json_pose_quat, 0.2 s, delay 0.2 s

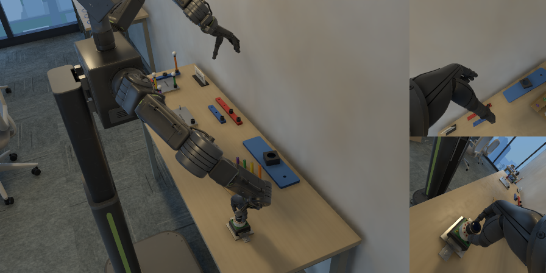R 294 -404 73, -1 1 -100, -12 99 1, 18, tips 12 18 104, 14 59 106, 5 38 58, -8 35 52, -18 34 47. L 474 -16 482, 0 0 -100, -100 0 0, 81, tips 13 10 103, 18 -89 104, 3 -90 105, -11 -90 102, -24 -88 86. Base. Camera -116 -1227 1079, 29 76 -58, 90 -42 -9
{"right": {"position": [0.294, -0.404, 0.073], "rotation": [0.007, 0.058, -0.998, -0.006], "gripper": 0.018, "thumb": [0.012, 0.018, 0.104], "index": [0.014, 0.059, 0.106], "middle": [0.005, 0.038, 0.058], "ring": [-0.008, 0.035, 0.052], "little": [-0.018, 0.034, 0.047]}, "left": {"position": [0.474, -0.016, 0.482], "rotation": [0.000, 0.707, -0.707, -0.002], "gripper": 0.081, "thumb": [0.013, 0.010, 0.103], "index": [0.018, -0.089, 0.104], "middle": [0.003, -0.090, 0.105], "ring": [-0.011, -0.090, 0.102], "little": [-0.024, -0.088, 0.086]}, "base": [0.000, 0.000, 0.000]}

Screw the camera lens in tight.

{"right": {"gripper": 0.005, "thumb": [-0.001, 0.028, 0.105], "index": [0.027, 0.050, 0.105], "little": [-0.018, 0.034, 0.048]}, "left": {"rotation": [0.000, 0.707, -0.707, -0.001]}}
